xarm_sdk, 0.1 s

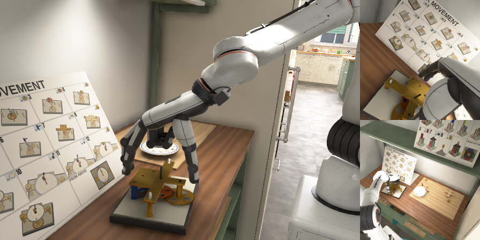R 479 380 81, 1 1 -100, 96 27 2, 132, tips 21 -11 176, 34 143 178, 9 143 178, -14 57 94, -31 55 84. Camera 186 929 390, 40 -87 -29, -90 -44 7
arm.set_servo_cartesian([479.0, 379.7, 80.9, 179.1, -0.5, 105.6])
arm.set_gripper_position(825)
arm.move_thumb(21.5, -10.5, 176.4)
arm.move_index(34.2, 142.8, 178.1)
arm.move_middle(8.7, 143.4, 178.0)
arm.move_ring(-14.0, 56.8, 93.9)
arm.move_little(-30.6, 55.4, 84.2)

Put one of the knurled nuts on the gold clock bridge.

arm.set_servo_cartesian([478.8, 379.6, 106.8, 179.1, -0.5, 105.6])
arm.set_gripper_position(824)
arm.move_thumb(21.5, -10.4, 176.4)
arm.move_index(34.1, 142.7, 178.1)
arm.move_middle(8.7, 143.7, 177.9)
arm.move_ring(-14.0, 56.7, 93.8)
arm.move_little(-30.4, 55.2, 84.3)
